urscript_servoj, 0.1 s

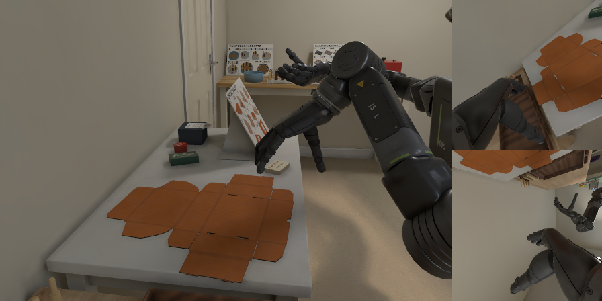R joints 70 83 -53 132 6 -11 -46, 493 -232 1207, 83 9 56, 19 88 -43, 96, tips 15 -12 123, 21 106 124, 4 106 125, -13 107 122, -28 104 102. L joints 83 46 -44 118 63 -108 54, 475 212 1054, 0 0 -100, -100 0 0, 96, tips 15 12 123, 21 -106 124, 4 -106 125, -13 -107 122, -28 -104 102. Torso joints 232. Base. Camera 500 881 1330, 15 -93 -35, -99 -15 -1
servoj([1.2291, 1.4437, -0.9230, 2.3114, 0.1034, -0.1951, -0.7977]) # right
rq_move(0) # right
set_thumb([0.015, -0.012, 0.123]) # right
set_index([0.021, 0.106, 0.124]) # right
set_middle([0.004, 0.106, 0.125]) # right
set_ring([-0.013, 0.107, 0.122]) # right
set_little([-0.028, 0.104, 0.102]) # right
servoj([1.4399, 0.8108, -0.7740, 2.0579, 1.0961, -1.8851, 0.9344]) # left
rq_move(0) # left
set_thumb([0.015, 0.012, 0.123]) # left
set_index([0.021, -0.106, 0.124]) # left
set_middle([0.004, -0.106, 0.125]) # left
set_ring([-0.013, -0.107, 0.122]) # left
set_little([-0.028, -0.104, 0.102]) # left
set_torso([0.232])
set_base([0.000, 0.000, 0.0000])

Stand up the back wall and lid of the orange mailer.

servoj([1.3291, 1.3736, -0.9848, 2.3248, 0.2917, -0.4898, -0.4299]) # right
servoj([1.4386, 0.8112, -0.7741, 2.0578, 1.0959, -1.8840, 0.9343]) # left
